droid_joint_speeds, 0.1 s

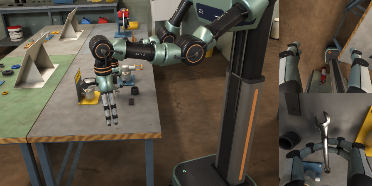R joints 20 13 66 12 -86 2, 515 -343 46, -1 0 -100, 99 -12 -1, 8, tips 0 -14 129, 12 12 130, -12 12 129. L joints 52 0 53 0 -104 90, 657 238 258, 0 0 -100, 0 -100 0, 126, tips 0 75 145, 12 -74 147, -12 -74 147. Torso joints 851. Base. Camera 769 1051 745, -25 -85 -46, -95 30 -4

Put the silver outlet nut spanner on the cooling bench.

[0.04, -0.04, -0.21, -0.04, 0.17, -0.02, 1.00, 0.000, 0.000, 0.000, 0.000, 0.000, 0.000, 0.000, 0.000, 0.000, 0.00, 0.00, 0.00, 0.00, 0.00, 0.00, 0.00, 0.000, 0.000, 0.000, 0.000, 0.000, 0.000, 0.000, 0.000, 0.000, 0.000, 0.000, 0.000, 0.00]
